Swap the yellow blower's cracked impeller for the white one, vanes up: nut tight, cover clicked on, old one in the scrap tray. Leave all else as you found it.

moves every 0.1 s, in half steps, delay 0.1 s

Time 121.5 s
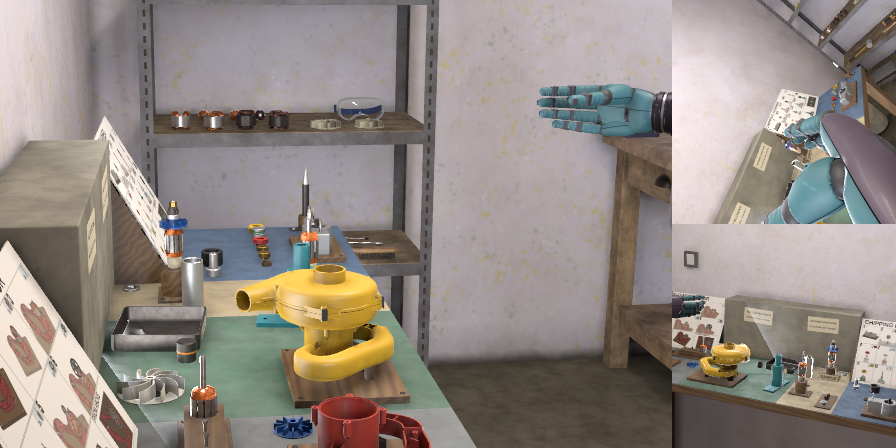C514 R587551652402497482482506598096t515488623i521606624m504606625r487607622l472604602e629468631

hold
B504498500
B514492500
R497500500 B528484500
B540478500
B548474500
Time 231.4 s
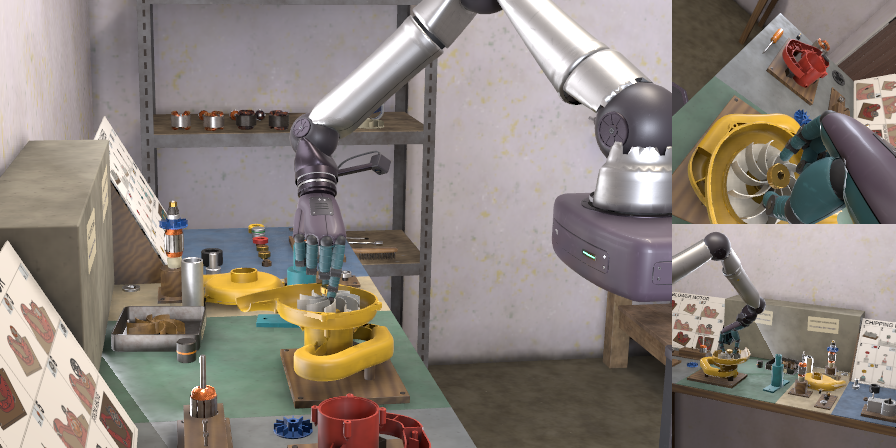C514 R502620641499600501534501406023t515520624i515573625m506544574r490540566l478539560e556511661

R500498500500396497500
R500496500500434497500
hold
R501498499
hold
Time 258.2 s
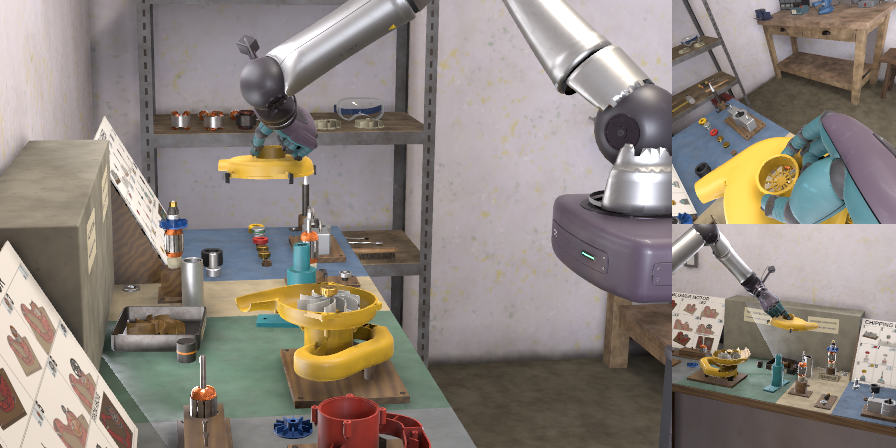C514 R479575690453567557577500563027t516518624i514574625m506545562r490543556l478542551e557491641

R567458377501458501500
R567468374501458501500
R568480373501458501500
R568496376501458501500
R565516378501458501500
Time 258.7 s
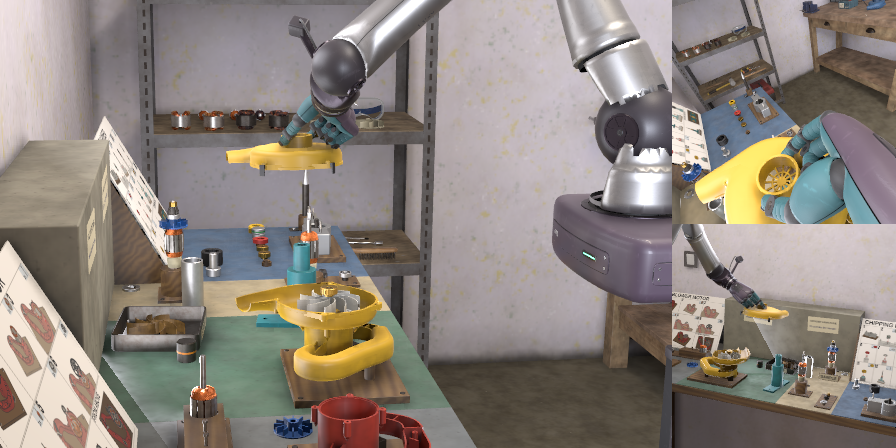C514 R492568664437566542556500583027t516517624i514574625m506545562r490543556l478542551e575476627

R560546391500458500500
R551576408500458500500e489504499
R540604434500458500500t502542484e447530534
R526626457500458503500
R517630477500464503500
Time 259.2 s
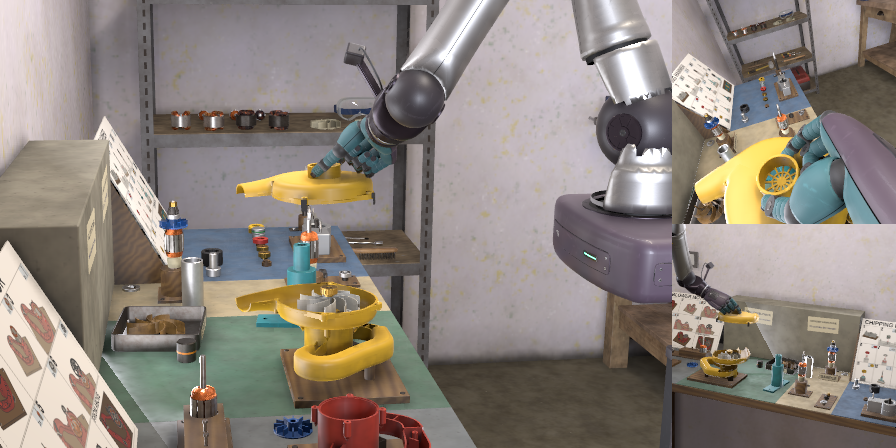C514 R502581644427565522529499596027t515518624i514574625m506545562r490543556l478542551e571477628

R509626486499472501500
R506606492499480501500
R504582496
R504562499
R504548499e458552525
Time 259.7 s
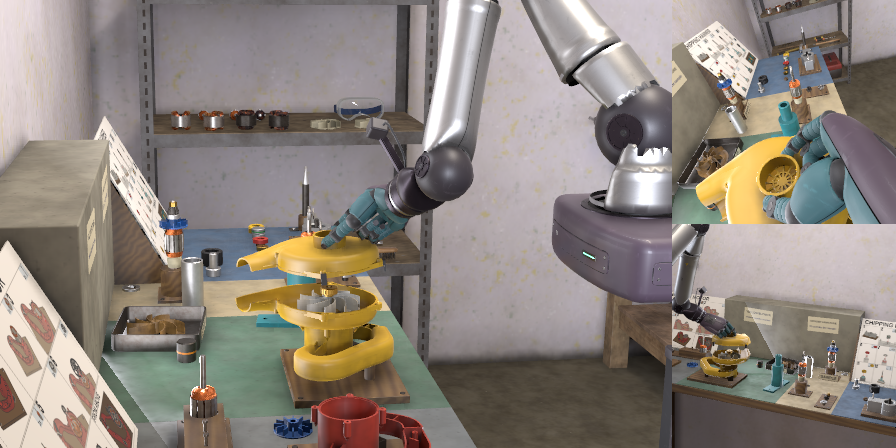C514 R503604641424564510512500599027t514517624i514574625m506545562r490543556l478542551e552493638

R504534499
hold
hold
hold
hold
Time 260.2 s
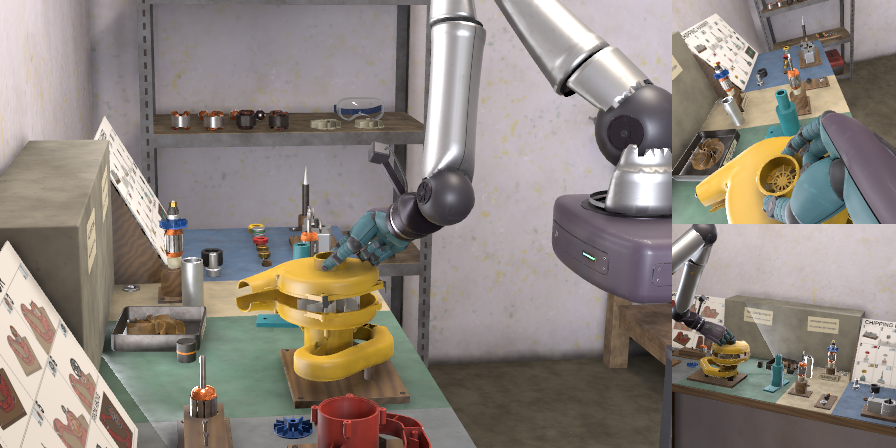C514 R503609641424564509512500599027t514517624i514574625m506545562r490543556l478542551e549498641

hold
R501500501
hold
hold
R501498501
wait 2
R503500503500498503500
R503506503500494508500
R504512504498492513500
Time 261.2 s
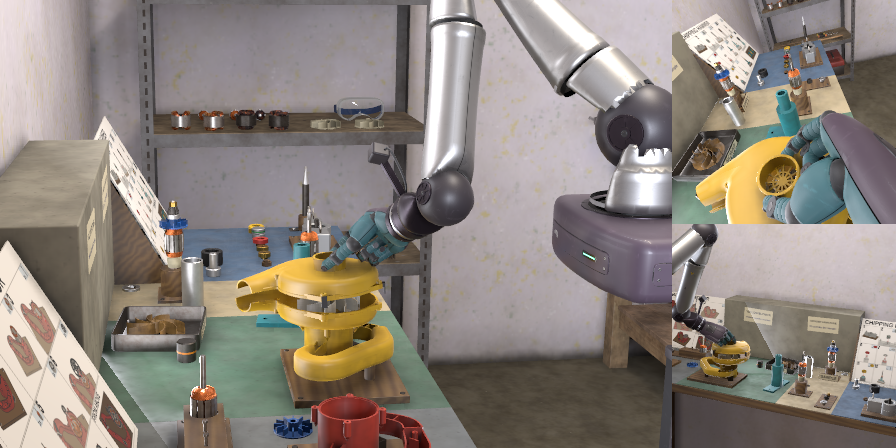C514 R503610641423563509511500599027t514517624i514574625m506545562r490543556l478542551e549499641

R504514502
R504514502
R503514500
R503514500501500501500
R503514500
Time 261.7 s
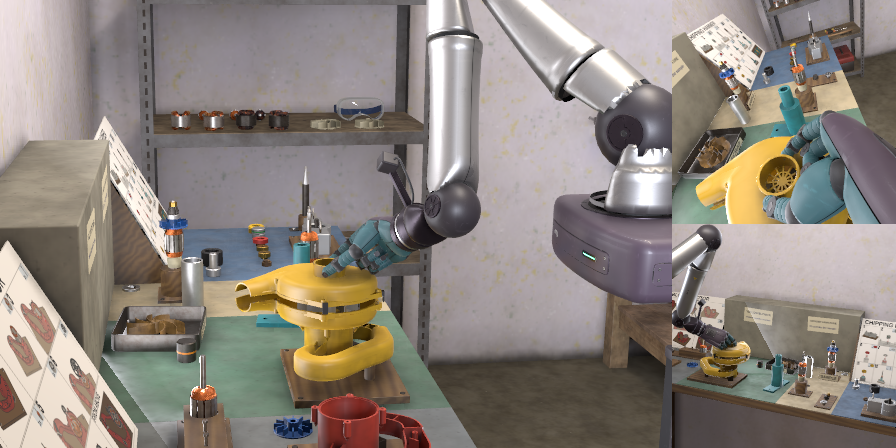C514 R503613641420560506508501600027t514517624i514574625m506545562r490543556l478542551e546504644

R503514500
R503512500
R503512500
R503514500
R501518499
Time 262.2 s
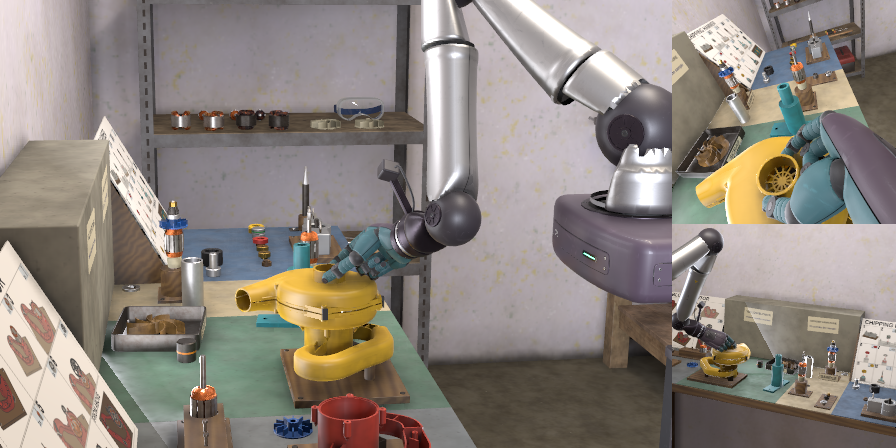C514 R503615641420559507508500600027t515517624i514574625m506545562r490543556l478542550e544506644

R501522499
hold
R500516500t503542485i506459483
R500510500
R500504500
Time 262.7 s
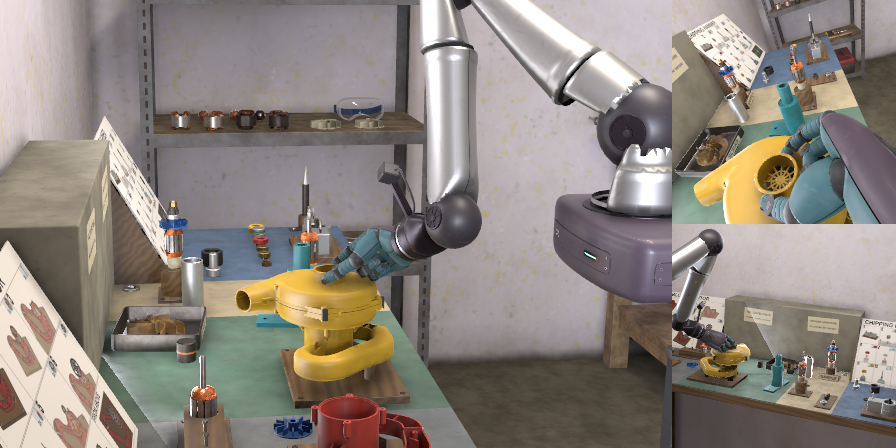C514 R503615641420560507508500600027t517517624i517574625m506545562r490543556l479542550e543507644

R500498500
R500494500
R500492500
R500492500
hold
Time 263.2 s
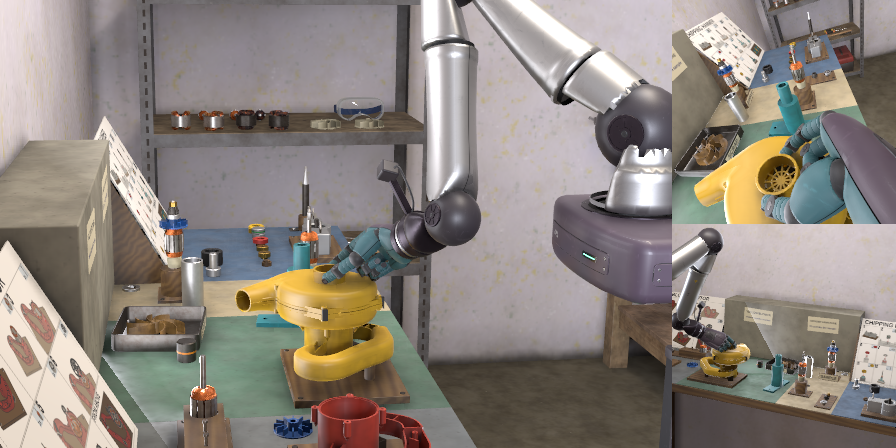C514 R503615641420560506509501600027t515517624i516574625m506545562r490543556l478542551e544506644

hold
R503498500500500500500
Rt506542485
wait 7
Rt504529493i503472492
Rt501507499i501493499
Rt500499500i500502500
Rt500497500i500504500
R501500499t500493499i500506500m500500501r500499501l500499501
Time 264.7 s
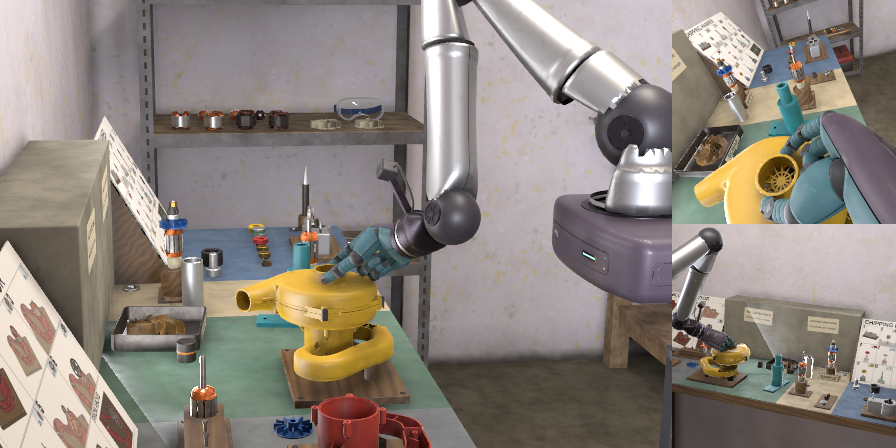C514 R503615641420560507509501600031t515514624i516577625m506545562r490543556l478542551e544506644

Rt501485499i500516500m500499505r500498504l500498503
Rt500489500i499511500m500498507r500499503l501498505
R503500500t500496500i499505499m500498508r500499506l501497505
R506494500i499499500m500500506l501499506
R510476502t500502500m500500504r500500504l501500506
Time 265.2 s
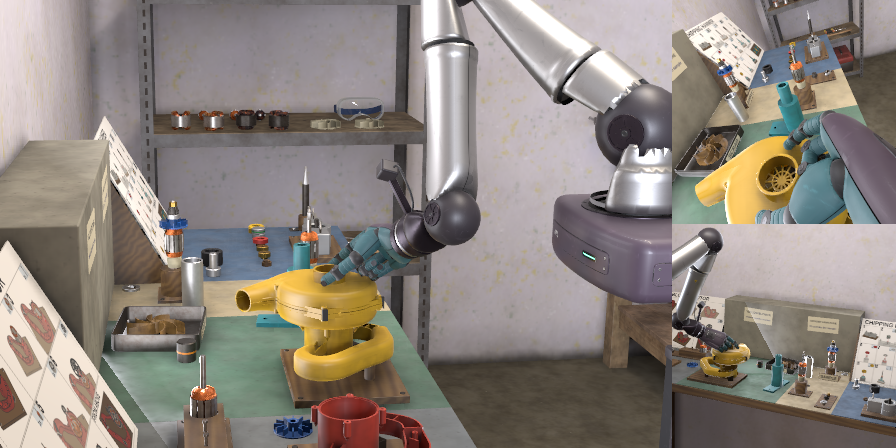C514 R503615641420560506509501600047t515504624i515589625m506543571r490541562l479539557e544506644

R516458499500500503500r500500502l500500505
R521444500m500500502r500500502l500500501
R530438497500500500500
R538426498500498497500r500499501
R545412496500500494500
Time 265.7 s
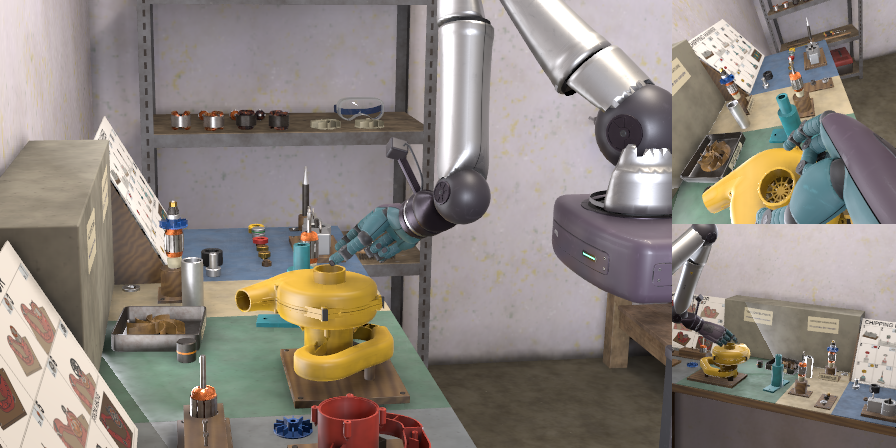C514 R507604641420560506509501600046t515504624i515588626m506543574r490541565l479539560e553494640

R553402495502500493500
R553402495502500493500
R547414495
R536436497
R521462497500500497500
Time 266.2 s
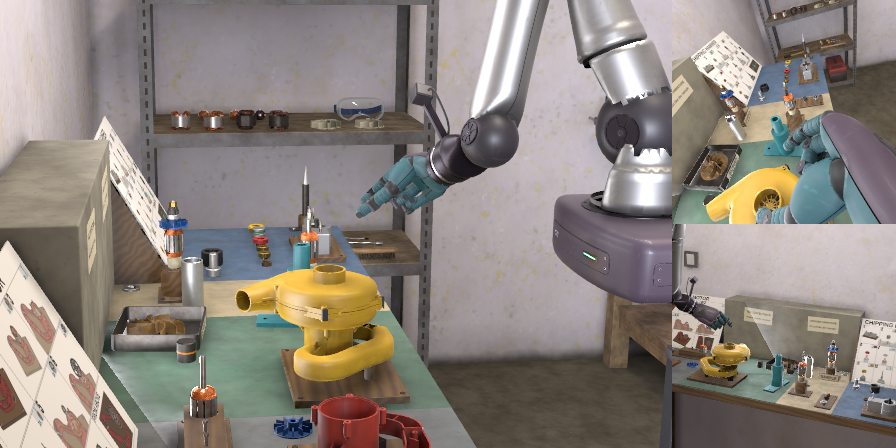C514 R517586640423563507508500600046t515504624i515588626m506543574r490540566l479539560e579473624

hold
R503494500
hold
hold
hold
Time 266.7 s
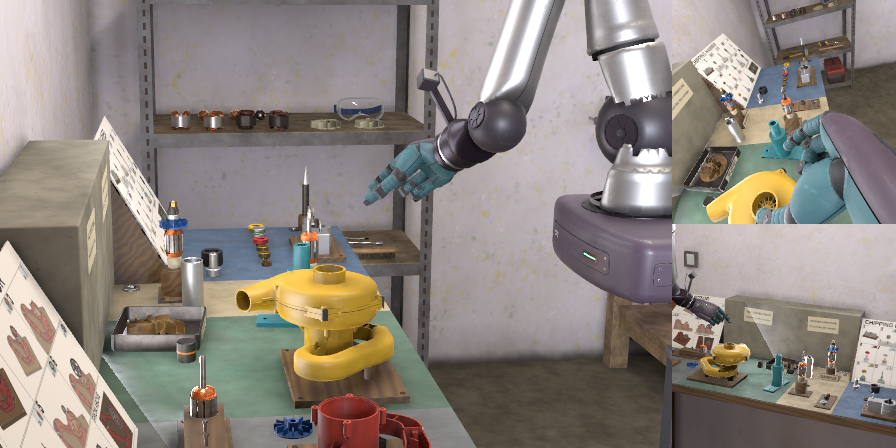C514 R518584640423564507508500600046t515504624i515588626m506543574r490540566l479539560e583471621

hold
hold
hold
hold
hold
